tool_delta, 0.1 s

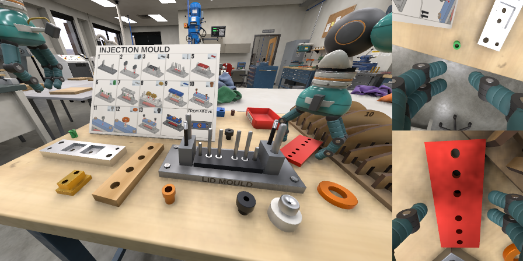R 279 193 288, -1 100 0, 58 1 -81, 70, tips 0 -44 145, 12 43 147, -12 43 147. L -400 53 362, -1 100 0, 10 0 -99, 24, tips 0 21 146, 12 -20 147, -12 -20 147. Base. Head 8 28. Camera 1068, 0 47 88, 100 0 0

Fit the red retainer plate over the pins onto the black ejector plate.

R500500508500500500501t500500500i500500500m500500500 L500500500500500500499t500500500i500499500m500500500
